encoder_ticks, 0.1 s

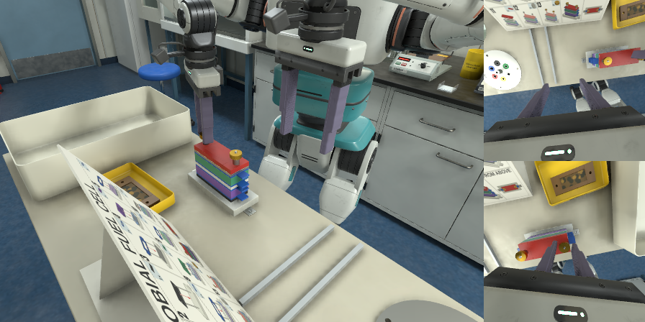R joints 114 32 -111 103 -72 78 101, 442 -129 142, 0 0 -100, -58 -82 0, 37. L joints 105 31 -86 89 103 -102 -134, 478 137 237, 0 0 -100, -25 -97 0, 78. Torso joints 329. Base. Camera 930 305 499, -69 -46 -56, -56 83 1
3341,2409,782,3220,1229,2937,3196,37,3246,2396,1072,3064,3223,887,527,78,329,0,0,2048

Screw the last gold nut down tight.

3315,2417,816,3220,1208,2960,2897,37,3246,2396,1072,3064,3223,887,527,78,329,0,0,2048
